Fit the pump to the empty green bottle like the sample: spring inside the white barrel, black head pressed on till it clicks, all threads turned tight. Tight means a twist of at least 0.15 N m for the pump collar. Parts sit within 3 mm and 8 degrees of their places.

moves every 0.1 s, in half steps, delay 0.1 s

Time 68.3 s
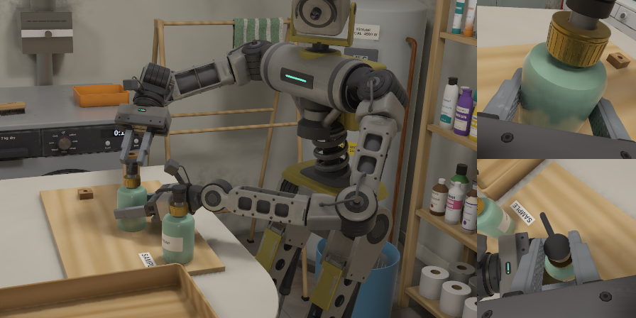C519 R452626601484568428402500521028e452613708 L447653604405525520520500598063e569639579

hold
hold
R498522501 L500502500
R498512501 L500504500
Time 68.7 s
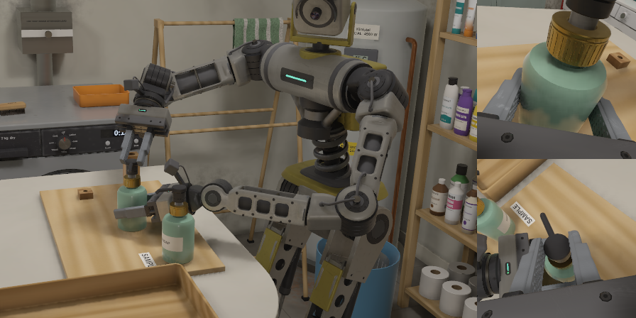C519 R453626601484567428402499521027e453614708 L447653604405525520520500598063e569639579

R498502501 L500506500
R498492501
L500508500
L499508498
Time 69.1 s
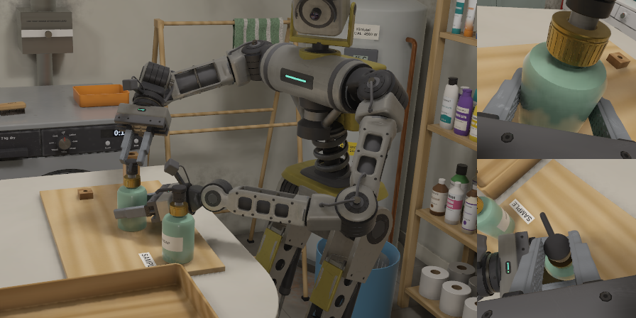C519 R452626601485570430402500521027e452612707 L447653604405525520520500598063e569639579

R500490500
hold
hold
hold
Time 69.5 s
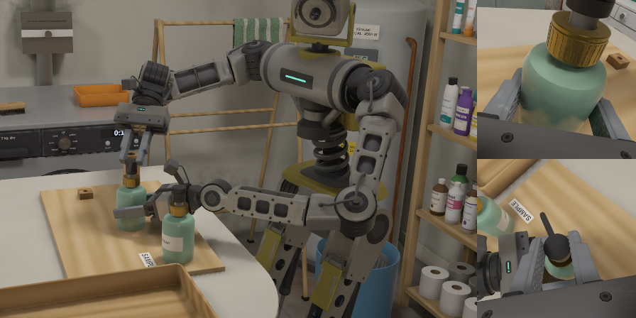C519 R452626601485570431402500522027e452612707 L446652604405525520521500598063e569639579

R500500500500500500500 L500500500500500500500
hold
hold
hold
R500500500 L500500500
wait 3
R500500500500500500523 L500500500500500500522
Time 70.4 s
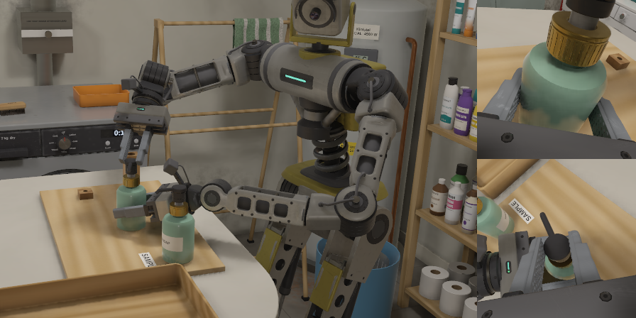C519 R452625601485570431402500521027e452612706 L446652604405525520521500598063e569639579

hold
L500498500
hold
R501498502 L504500499
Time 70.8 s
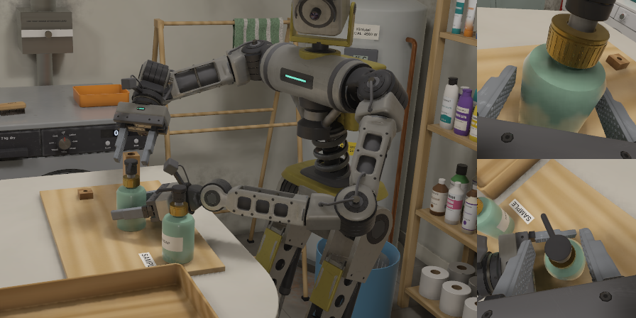C519 R452625601485570431402500521050e452612706 L446652604405525520521500598085e569639579

R501486502 L514502497499500498500
R501468504498500501500 L528502494
R505452515 L550494490
R507442531 L567484486
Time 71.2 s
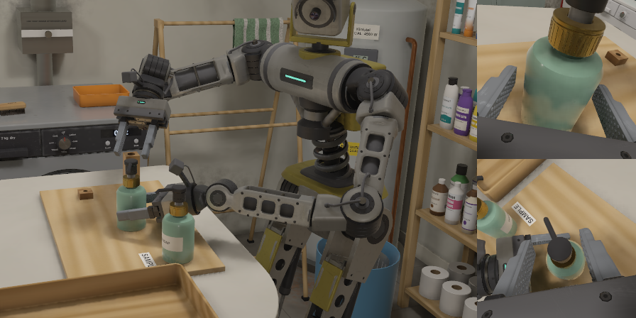C519 R452620602485570430402500521050e452610706 L451652603405526520521500598085e572639578

R510442550 L575470483
R513452559 L571462485
R511460553 L558462490
R509470542 L544468492
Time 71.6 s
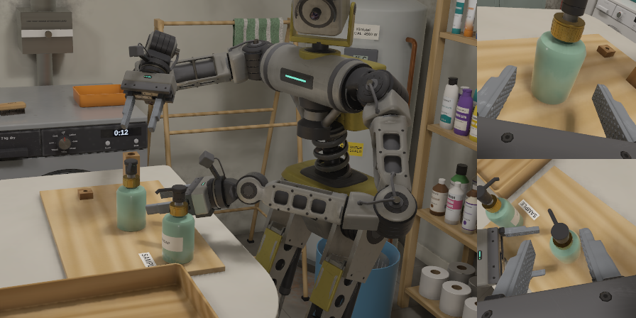C519 R455609613484570430402500522050e450605712 L466645599405526520520500598085e587636573

R506480528 L528478494
R504488516 L516488496
L506494498
R501500502 L502498499
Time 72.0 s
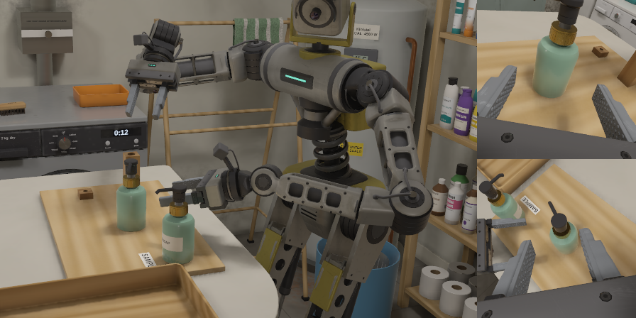C519 R456605618485570430402500522050e449603717 L472641598405526520521500598085e594633571

hold
hold
hold
hold
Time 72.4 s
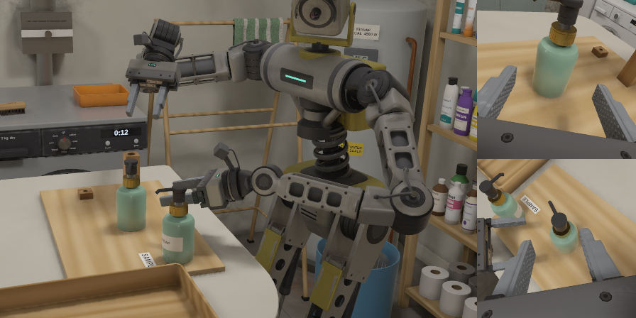C519 R456605618485570430402500521050e449603717 L472641598405526520521500598085e594633571

hold
hold
hold
hold
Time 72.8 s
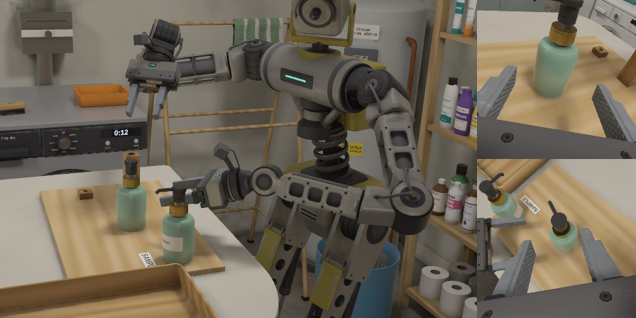C519 R456605618485570430402500521050e449603717 L472641598405526520521500598085e594633571

done
